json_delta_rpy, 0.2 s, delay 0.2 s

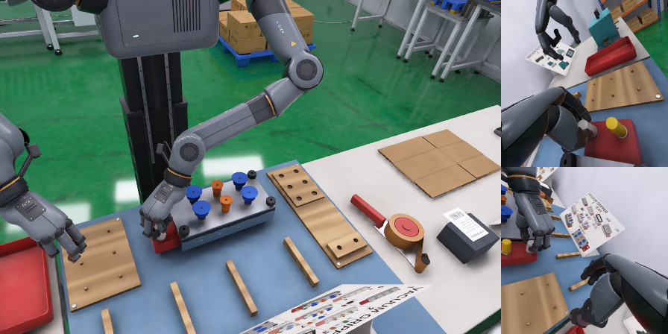R 425 -336 193, 0 1 -100, 82 57 0, 57, tips 17 10 123, 27 83 125, 6 83 125, -13 41 66. L 391 -135 101, 2 -1 -100, -49 87 -2, 14, tips 16 -31 123, 25 -60 124, 6 -63 124, -14 -43 56. Base. Camera 937 -230 821, -62 39 -68, 46 88 9

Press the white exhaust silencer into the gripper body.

{"left": {"grip": 0.16, "thumb": {"thumb_x": -1.0, "thumb_y": 13.1, "thumb_z": 3.0}, "index": {"index_x": 1.0, "index_y": -7.1, "index_z": 2.1}, "middle": {"middle_x": 0.0, "middle_y": -7.1, "middle_z": 2.2}}}
